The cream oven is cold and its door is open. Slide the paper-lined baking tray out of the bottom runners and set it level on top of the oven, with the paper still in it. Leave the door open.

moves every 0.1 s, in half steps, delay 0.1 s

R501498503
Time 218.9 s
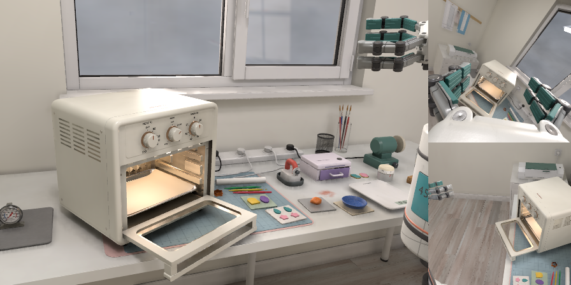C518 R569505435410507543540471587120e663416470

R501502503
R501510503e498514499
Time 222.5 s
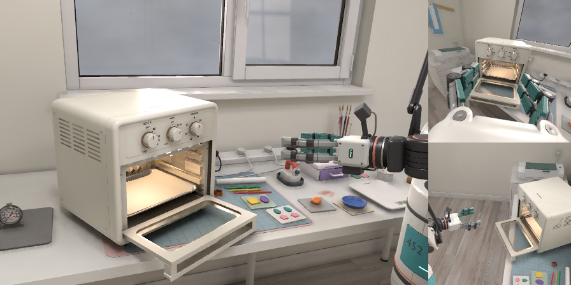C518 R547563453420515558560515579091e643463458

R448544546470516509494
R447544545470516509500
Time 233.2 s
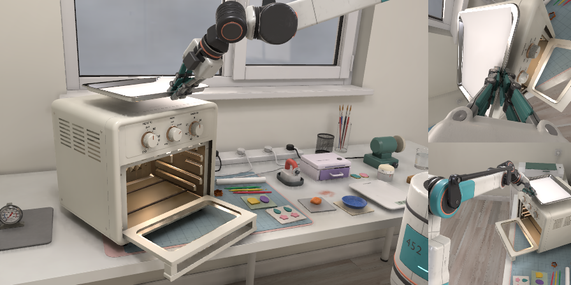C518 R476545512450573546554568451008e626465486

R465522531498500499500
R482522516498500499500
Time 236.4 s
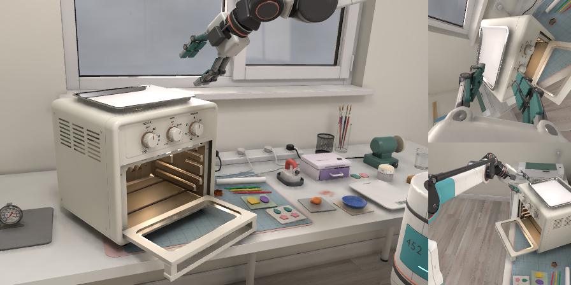C518 R491527499443564552548577457072e643459484

hold
hold
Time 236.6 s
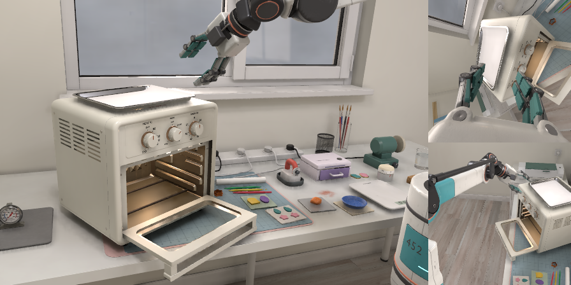C518 R491527499443564552548577457072e643459484

hold
hold
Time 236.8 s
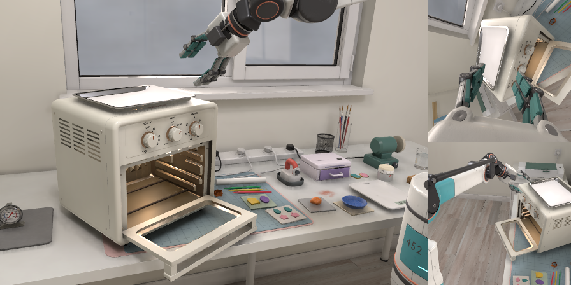C518 R491527499443564552548577457072e643459484

hold
hold
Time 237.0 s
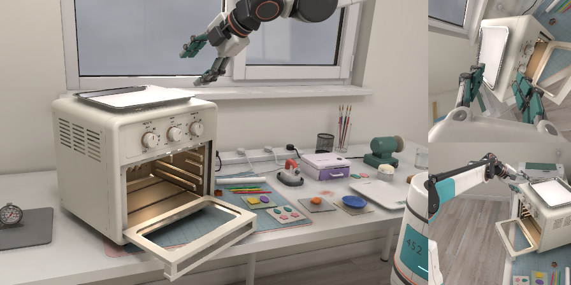C518 R491527499443564552548577457072e643459484

done
